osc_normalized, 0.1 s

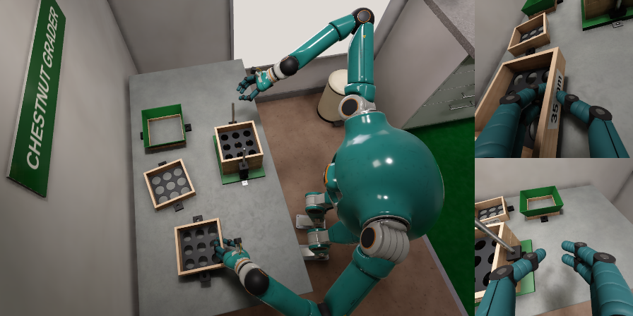R 509 -380 185, 76 6 -64, 8 -100 0, 24, tips 0 -21 145, 12 20 147, -12 20 147. L 552 224 73, 50 -58 -64, -87 -32 -38, 4, tips 0 12 144, 12 -13 147, -12 -6 146. Base. Camera 490 422 1114, 2 -47 -88, -100 -5 0

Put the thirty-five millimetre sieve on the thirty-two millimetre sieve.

[0.000, 0.000, 0.000, 0.000, 0.000, 0.000, 0.62, 0.000, 0.000, 0.000, 0.000, 0.000, 0.000, 0.000, 0.000, 0.000, 0.001, 0.000, 0.023, 0.000, 0.000, 0.000, 1.00, 0.000, 0.003, 0.009, 0.000, 0.007, -0.002, 0.000, 0.000, 0.000, 0.000, 0.000, 0.000]
